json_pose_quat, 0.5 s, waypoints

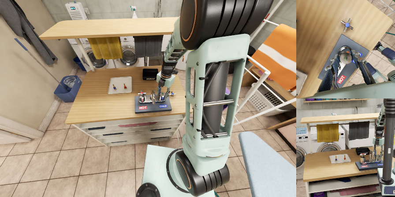R 462 108 87, 0 0 -100, -51 -86 0, 46. Camera -7 146 646, 60 9 -80, 15 -99 0
{"arm": {"position": [0.462, 0.108, 0.087], "rotation": [0.001, 0.965, -0.263, 0.002], "gripper": 0.046}}

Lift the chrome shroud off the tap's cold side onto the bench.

{"arm": {"position": [0.463, 0.108, 0.148], "rotation": [0.001, 0.965, -0.263, 0.003], "gripper": 0.037}}
